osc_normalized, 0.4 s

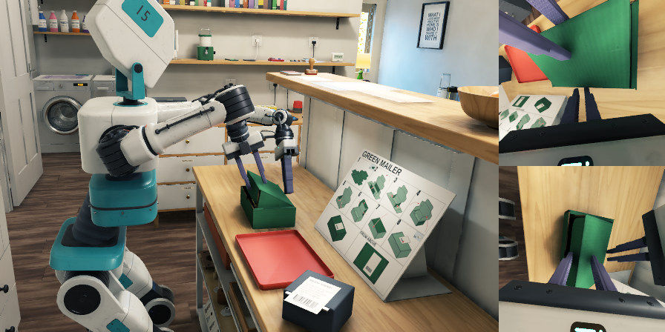R 467 19 919, 35 -1 -94, 94 -2 35, 45. L 583 17 887, -1 -48 -88, 2 88 -48, 13. Base. Camera 132 -1316 1400, 22 93 -29, 98 -22 3

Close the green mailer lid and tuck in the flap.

[-0.060, -0.002, -0.138, 0.004, 0.268, 0.003, 0.33, 0.000, 0.000, 0.000, 0.000, 0.000, 0.000, 0.78, 0.000, 0.000, 0.000]
